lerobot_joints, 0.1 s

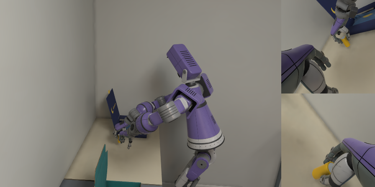R joints 75 -2 -83 73 25 -66 42, 507 160 86, 11 -16 -98, 81 58 0, 25, tips 16 26 124, 24 67 125, 6 66 125, -10 43 56. L joints 44 105 -64 126 56 -8 25, 350 352 166, 14 -6 -99, -90 41 -15, 54, tips 15 -12 124, 23 -81 125, 6 -81 125, -10 -41 66. Torso joints 496. Base. Camera -333 1593 1008, 41 -85 -32, -90 -44 4
{"right_j1.pos": 75.4, "right_j2.pos": -2.4, "right_j3.pos": -83.3, "right_j4.pos": 72.5, "right_j5.pos": 24.7, "right_j6.pos": -65.8, "right_j7.pos": 42.3, "right_grip.pos": 26, "right_thumb_x.pos": 16.0, "right_thumb_y.pos": 26.4, "right_thumb_z.pos": 124.4, "right_index_x.pos": 24.0, "right_index_y.pos": 67.3, "right_index_z.pos": 125.1, "right_middle_x.pos": 6.0, "right_middle_y.pos": 66.4, "right_middle_z.pos": 125.5, "right_ring_x.pos": -10.0, "right_ring_y.pos": 42.6, "right_ring_z.pos": 55.9, "left_j1.pos": 43.8, "left_j2.pos": 105.3, "left_j3.pos": -64.5, "left_j4.pos": 126.0, "left_j5.pos": 56.4, "left_j6.pos": -7.6, "left_j7.pos": 24.9, "left_grip.pos": 56, "left_thumb_x.pos": 15.2, "left_thumb_y.pos": -12.4, "left_thumb_z.pos": 124.2, "left_index_x.pos": 23.3, "left_index_y.pos": -81.3, "left_index_z.pos": 125.0, "left_middle_x.pos": 6.1, "left_middle_y.pos": -80.8, "left_middle_z.pos": 125.1, "left_ring_x.pos": -9.9, "left_ring_y.pos": -40.6, "left_ring_z.pos": 65.8, "t1.pos": 495.9, "forward.pos": 0.0, "left.pos": 0.0, "turn_left.pos": 0.0}

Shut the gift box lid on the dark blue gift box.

{"right_j1.pos": 75.5, "right_j2.pos": -1.7, "right_j3.pos": -83.1, "right_j4.pos": 73.4, "right_j5.pos": 25.0, "right_j6.pos": -66.2, "right_j7.pos": 42.1, "right_grip.pos": 11, "right_thumb_x.pos": 17.4, "right_thumb_y.pos": 35.5, "right_thumb_z.pos": 122.3, "right_index_x.pos": 22.9, "right_index_y.pos": 63.9, "right_index_z.pos": 124.5, "right_middle_x.pos": 5.5, "right_middle_y.pos": 60.8, "right_middle_z.pos": 123.6, "right_ring_x.pos": -10.0, "right_ring_y.pos": 43.0, "right_ring_z.pos": 55.9, "left_j1.pos": 43.8, "left_j2.pos": 105.3, "left_j3.pos": -64.5, "left_j4.pos": 125.9, "left_j5.pos": 56.4, "left_j6.pos": -7.7, "left_j7.pos": 24.9, "left_grip.pos": 56, "left_thumb_x.pos": 15.4, "left_thumb_y.pos": -13.0, "left_thumb_z.pos": 124.3, "left_index_x.pos": 23.2, "left_index_y.pos": -80.6, "left_index_z.pos": 125.0, "left_middle_x.pos": 6.1, "left_middle_y.pos": -80.5, "left_middle_z.pos": 125.0, "left_ring_x.pos": -10.1, "left_ring_y.pos": -40.6, "left_ring_z.pos": 65.1, "t1.pos": 495.9, "forward.pos": -0.1, "left.pos": 0.2, "turn_left.pos": 0.0}
